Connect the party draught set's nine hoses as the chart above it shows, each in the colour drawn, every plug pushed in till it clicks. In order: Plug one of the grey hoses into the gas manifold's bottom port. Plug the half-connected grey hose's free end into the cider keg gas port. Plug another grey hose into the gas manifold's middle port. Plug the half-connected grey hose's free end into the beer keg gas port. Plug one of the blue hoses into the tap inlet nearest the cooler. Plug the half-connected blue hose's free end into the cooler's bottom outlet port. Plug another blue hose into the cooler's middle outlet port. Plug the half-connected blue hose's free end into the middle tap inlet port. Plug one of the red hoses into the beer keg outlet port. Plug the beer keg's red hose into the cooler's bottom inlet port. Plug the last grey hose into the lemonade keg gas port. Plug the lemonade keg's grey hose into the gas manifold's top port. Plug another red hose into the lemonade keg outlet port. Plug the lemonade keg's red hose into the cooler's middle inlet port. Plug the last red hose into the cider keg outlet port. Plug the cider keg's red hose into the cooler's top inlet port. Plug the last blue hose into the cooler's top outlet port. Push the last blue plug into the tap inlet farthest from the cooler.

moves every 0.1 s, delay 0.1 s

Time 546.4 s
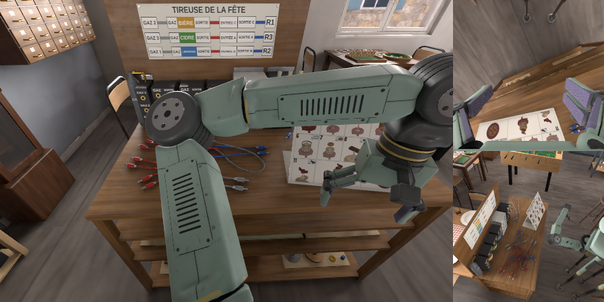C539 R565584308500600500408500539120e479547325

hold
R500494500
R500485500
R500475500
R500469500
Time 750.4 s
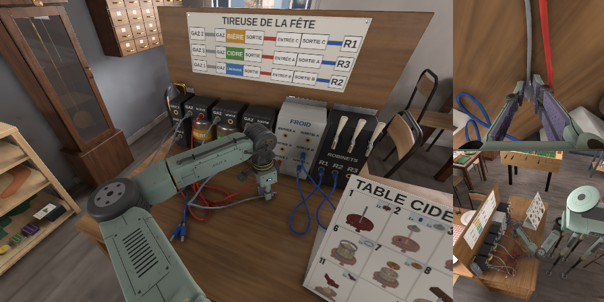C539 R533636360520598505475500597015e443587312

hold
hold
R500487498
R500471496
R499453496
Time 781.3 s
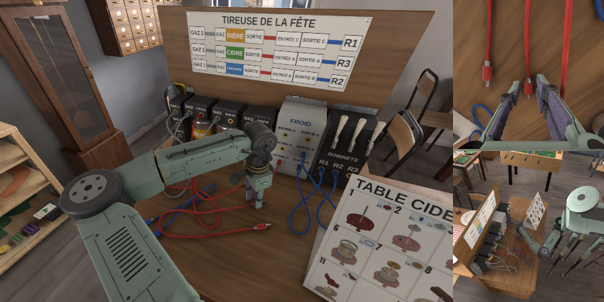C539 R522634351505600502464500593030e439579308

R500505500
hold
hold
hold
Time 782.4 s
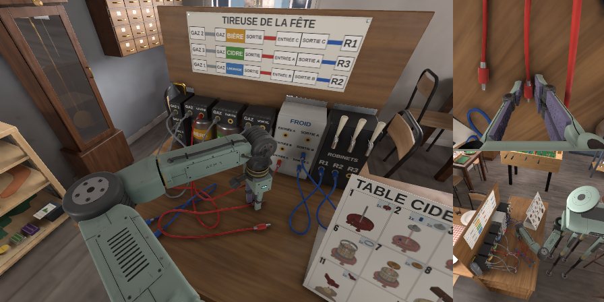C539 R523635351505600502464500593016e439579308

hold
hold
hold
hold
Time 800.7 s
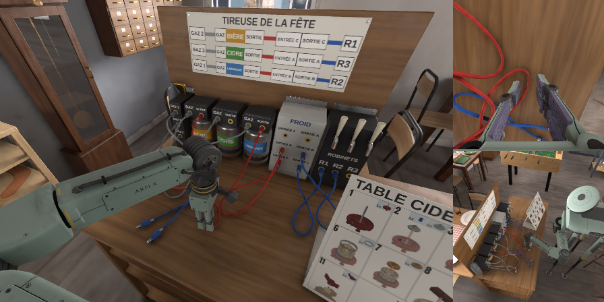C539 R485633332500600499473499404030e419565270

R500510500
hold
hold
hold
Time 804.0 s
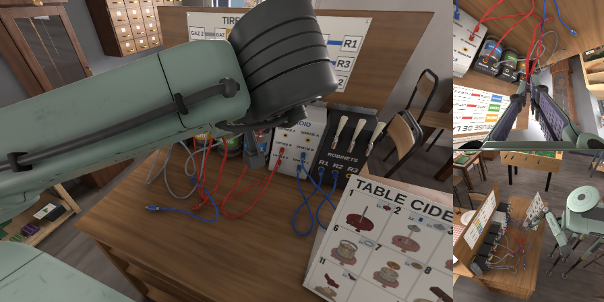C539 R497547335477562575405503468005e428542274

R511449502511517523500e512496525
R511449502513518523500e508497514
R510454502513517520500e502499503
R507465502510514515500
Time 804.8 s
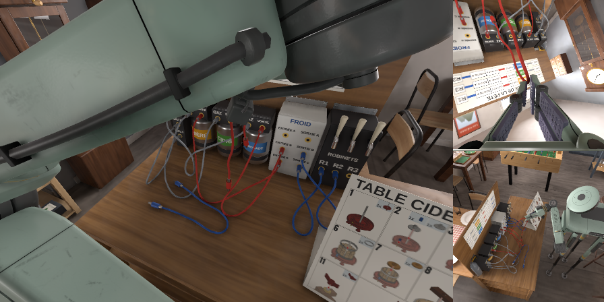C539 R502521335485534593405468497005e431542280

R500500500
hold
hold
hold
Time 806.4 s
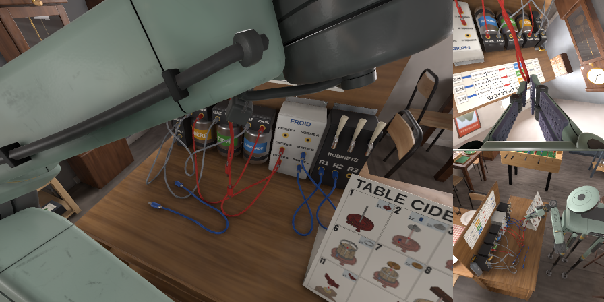C539 R502521335485534593405469496005e431542280

hold
hold
hold
hold
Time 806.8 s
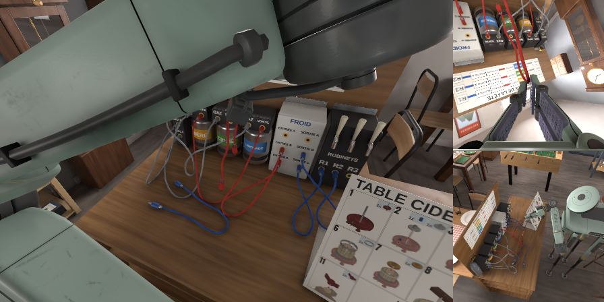C539 R502521335485534593405468496005e431542280

hold
hold
hold
hold
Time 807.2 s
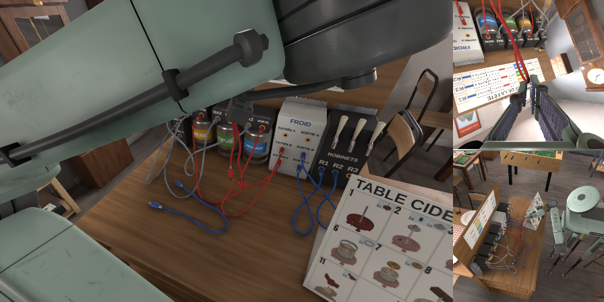C539 R502521335485534593405469496005e431542280

hold
hold
hold
hold
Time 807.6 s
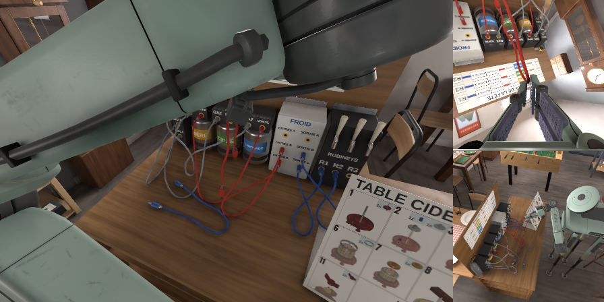C539 R502521335485534593405469496005e431542280

hold
hold
hold
hold
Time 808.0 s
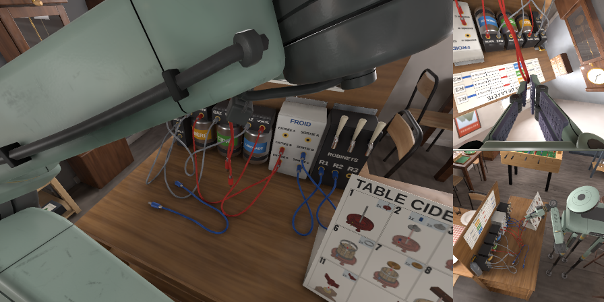C539 R502521335485534593405469496005e431542280

hold
hold
hold
hold
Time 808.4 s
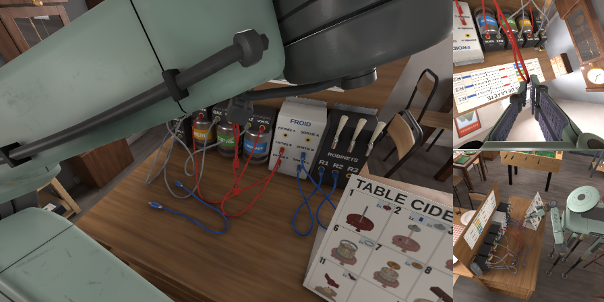C539 R502521335485534593405468496005e431542280

hold
hold
hold
hold
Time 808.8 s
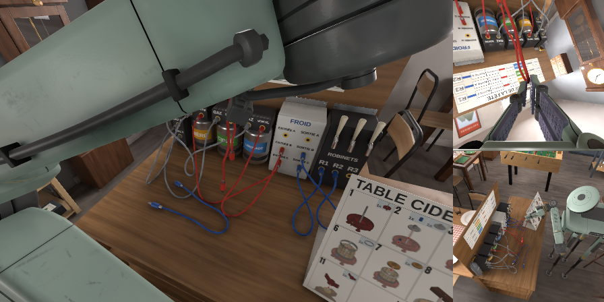C539 R502521335485534593405469496005e431542280

hold
hold
hold
hold
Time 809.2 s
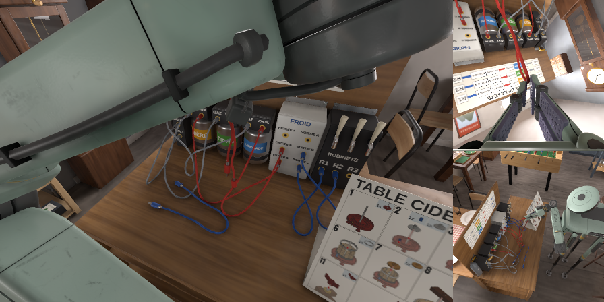C539 R502521335485534593405469496005e431542280

hold
hold
hold
hold
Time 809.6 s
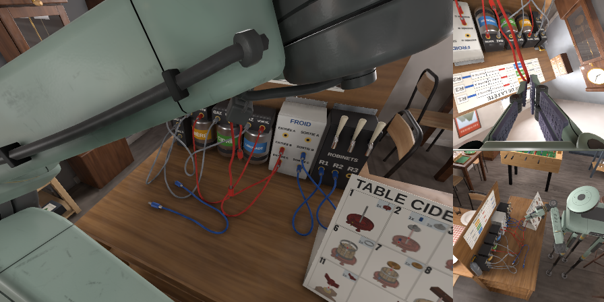C539 R502521335485534593405468496005e431542280

hold
hold
hold
hold
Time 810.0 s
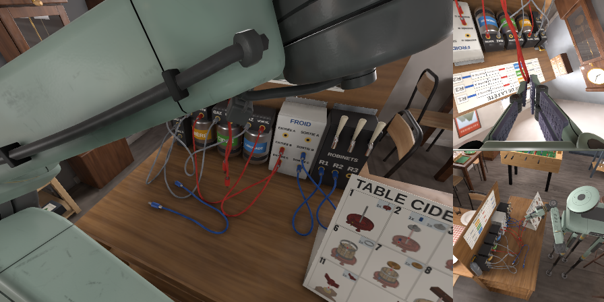C539 R502521335485534593405469496005e431542280

hold
hold
hold
hold
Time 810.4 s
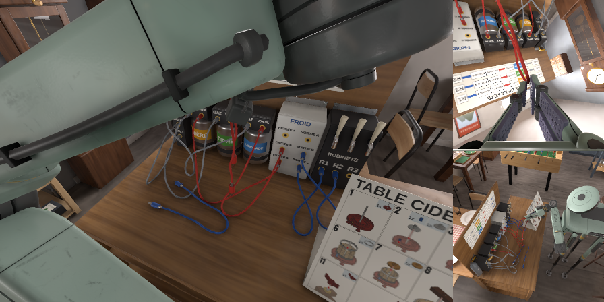C539 R502521335485534593405469496005e431542280

hold
hold
hold
hold
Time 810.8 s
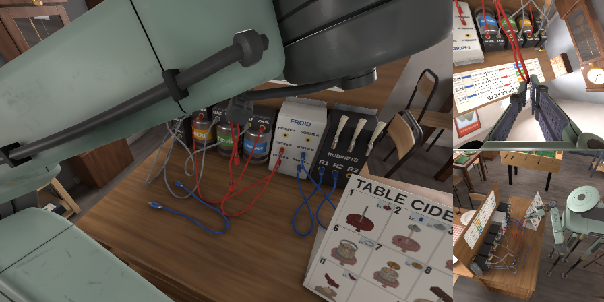C539 R502521335485534593405468496005e431542280

hold
hold
hold
hold
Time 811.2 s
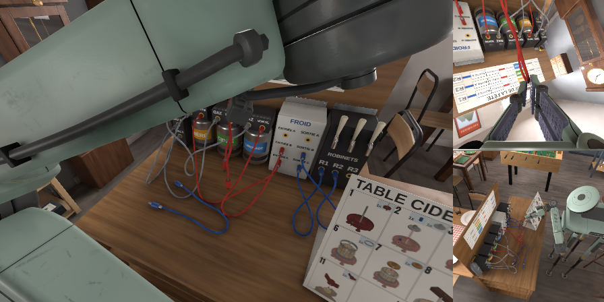C539 R502521335485534593405469496005e431542280

hold
hold
hold
hold
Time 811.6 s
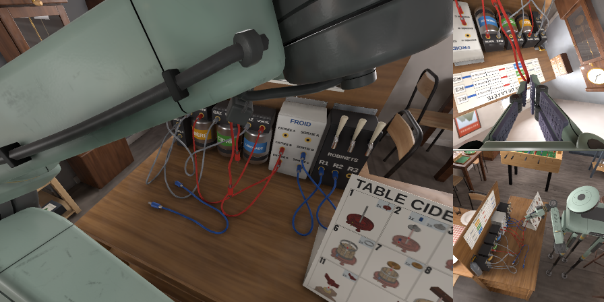C539 R502521335485534593405468496005e431542280

hold
hold
hold
hold
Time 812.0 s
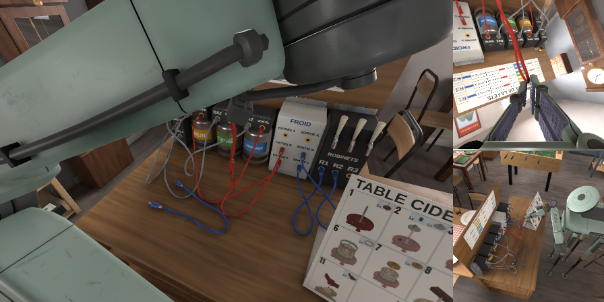C539 R502521335485534593405469496005e431542280

hold
hold
hold
hold
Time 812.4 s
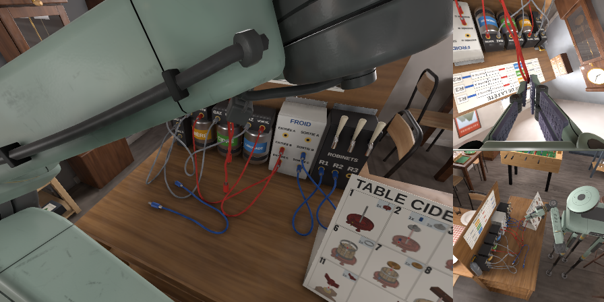C539 R502521335485534593405469496005e431542280

hold
hold
hold
hold
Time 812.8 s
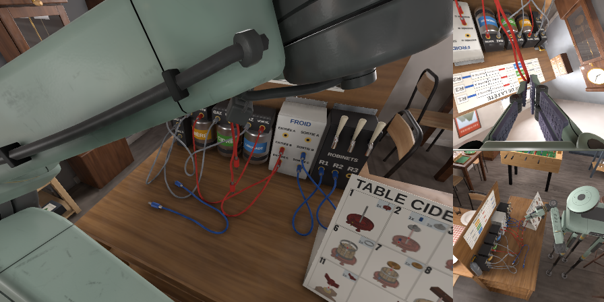C539 R502521335485534593405468496005e431542280

hold
hold
hold
hold
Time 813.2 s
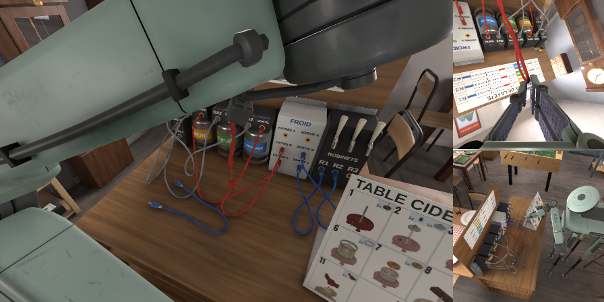C539 R502521335485534593405468496005e431542280

hold
hold
hold
hold
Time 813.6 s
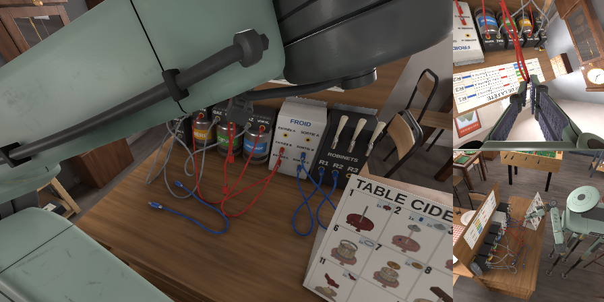C539 R502521335485534593405469496005e431542280

hold
R502501499499501501500e499497495
R504502497498503503500e498496492
R509505494496507506500e499498496
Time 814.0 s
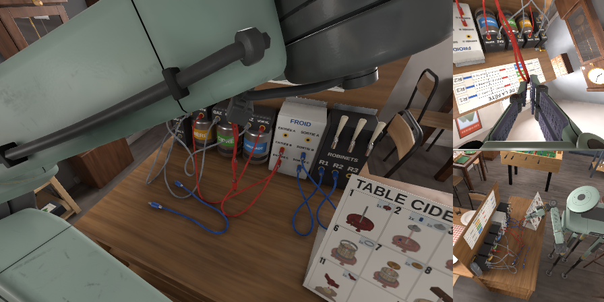C539 R503521335486535593406467499005e431541278

R513508491495511509500
R516510490494513511500
R517510489494513512500
R517510489495513512500
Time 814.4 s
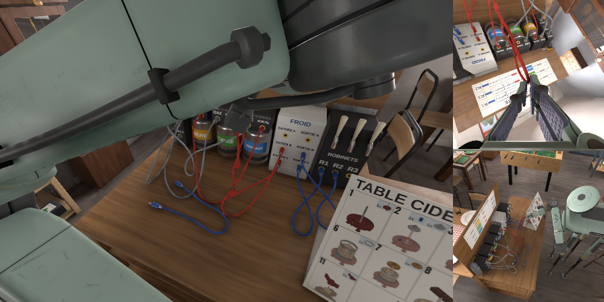C539 R509525331496541591413454517005e431541280

R518511489496513513500
R518513489496513513500
R518516488496513513500e503498504
R516523487493513512500e500498498
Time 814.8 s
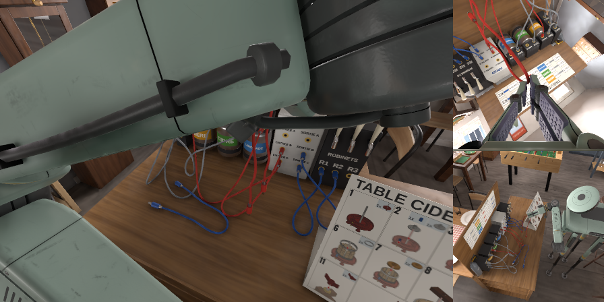C539 R516531326504546589428440535005e433541283

R514529486490513512500e497499494
R511533486489513512500e496501492
R507533487490512512500e496503494
R500531490492511512500e495510500
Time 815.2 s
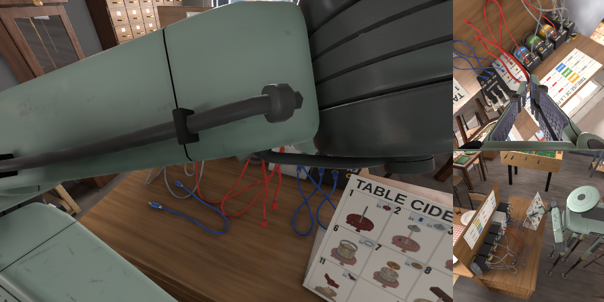C539 R521544320510559580447435554005e432541280

R494529494494510512500e493514500
R488528496494508512500e488512487
R483529497493507512500e487512481
R476533499489504511500e485513476
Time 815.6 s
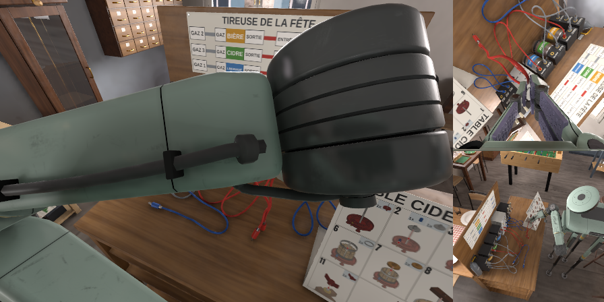C539 R517556319508567574466432566005e427547277

R469539501484502509500e485516474
R464543503480501508500e485515469
R461545505480501506500e487518469
R455544508481500505500e486522468
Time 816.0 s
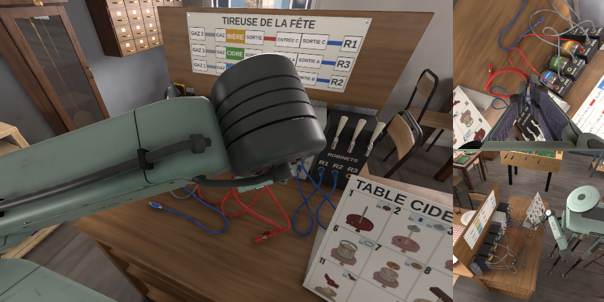C539 R503573320501584554475448582005e421554265

R449543511482499503500e488522465
R446541512484499503500e490524471
R444544513484500504500e493517473
R447546513486501504500e497509478
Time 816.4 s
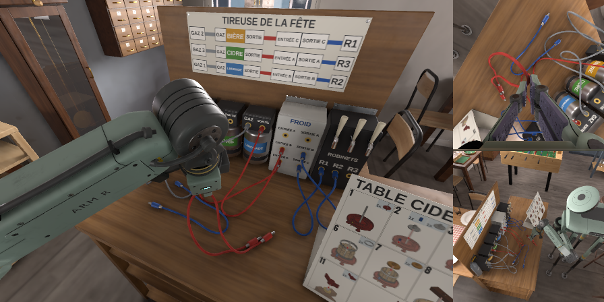C539 R482591325498595532477469592005e416564253

R451547512488500505500e497510485
R458543510490500503500e497515493
R465536509491500501500e497516497
R470529508491500500500
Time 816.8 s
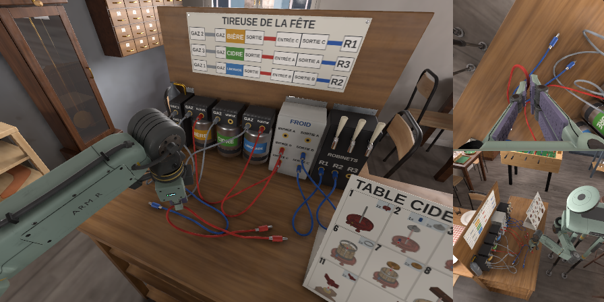C539 R464609329495599516479484596005e415570248

R472527507491500499500
R475526507493500498500
R476528507494500498500
R480529505495499499500e499511501
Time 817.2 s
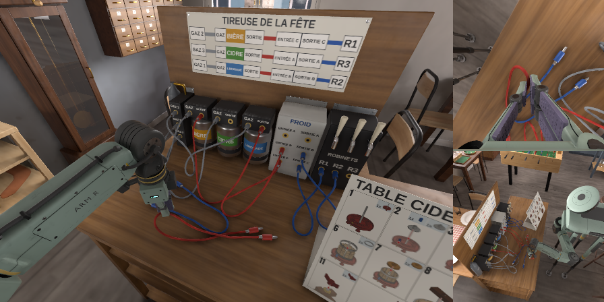C539 R453620332499600504479495598005e415576250

R484530504496499499500
R489523503498500499500
R493515502
R497506501
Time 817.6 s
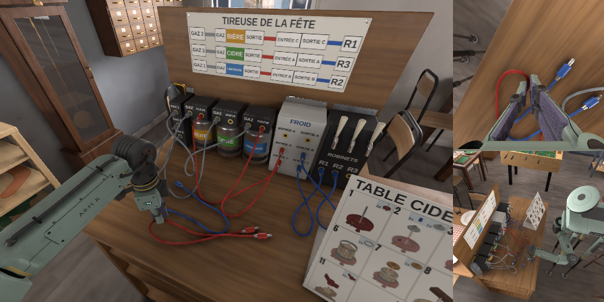C539 R448630333500600500478500598005e414580250

hold
hold
R500499500500500500525
hold
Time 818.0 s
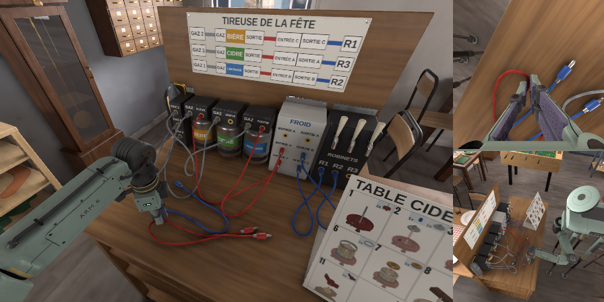C539 R448631333500600500478500598007e414581250

R500500500
hold
hold
hold
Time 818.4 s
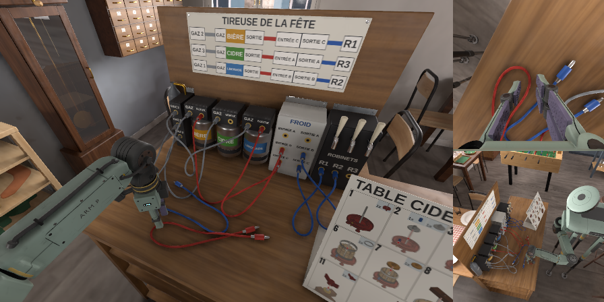C539 R448631333500600500478500598030e414581250

hold
hold
R500487500
R504475499
R522471497500501499500e501483507
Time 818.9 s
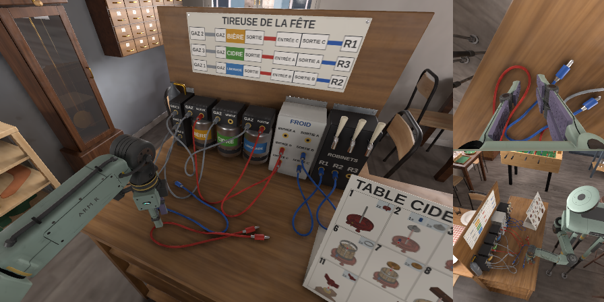C539 R448626333500600500478500598030e414579250

R541477494e502485514
R554487492500503498500e502489517
R562495490500504497500
R563500490500505496500
